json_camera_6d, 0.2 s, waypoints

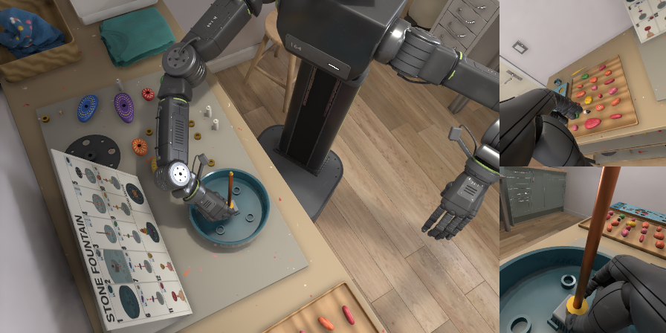R -59 108 1085, 33 15 93, 64 69 -34, 9, tips 13 24 104, 13 54 105, 5 36 59, -8 34 53, -17 33 48. L 391 94 829, -7 47 88, 55 -71 43, 81, tips 13 10 103, 18 -89 104, 3 -90 105, -11 -90 102, -24 -88 86. Base. Camera 1068, 7 -47 -88
{"right": {"position": [-0.059, 0.108, 1.085], "rotation": [0.690, -0.712, -0.132, 0.643, 0.686, -0.341], "gripper": 0.009, "thumb": [0.013, 0.024, 0.104], "index": [0.013, 0.054, 0.105], "middle": [0.005, 0.036, 0.059], "ring": [-0.008, 0.034, 0.053], "little": [-0.017, 0.033, 0.048]}, "left": {"position": [0.391, 0.094, 0.829], "rotation": [-0.829, -0.518, 0.209, 0.554, -0.714, 0.428], "gripper": 0.081, "thumb": [0.013, 0.010, 0.103], "index": [0.018, -0.089, 0.104], "middle": [0.003, -0.090, 0.105], "ring": [-0.011, -0.090, 0.102], "little": [-0.024, -0.088, 0.086]}, "base": [0.000, 0.000, 0.000]}

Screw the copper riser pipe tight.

{"right": {"position": [-0.060, 0.108, 1.085], "rotation": [0.836, -0.500, -0.226, 0.375, 0.821, -0.430], "gripper": 0.000, "thumb": [0.014, 0.038, 0.101], "index": [0.015, 0.040, 0.101], "middle": [0.005, 0.036, 0.057], "ring": [-0.008, 0.034, 0.051], "little": [-0.017, 0.033, 0.047]}, "left": {"position": [0.391, 0.094, 0.829], "rotation": [-0.829, -0.518, 0.210, 0.554, -0.713, 0.429], "gripper": 0.081, "thumb": [0.013, 0.010, 0.103], "index": [0.018, -0.089, 0.104], "middle": [0.003, -0.090, 0.105], "ring": [-0.011, -0.090, 0.102], "little": [-0.024, -0.088, 0.086]}, "base": [0.000, 0.000, 0.000]}
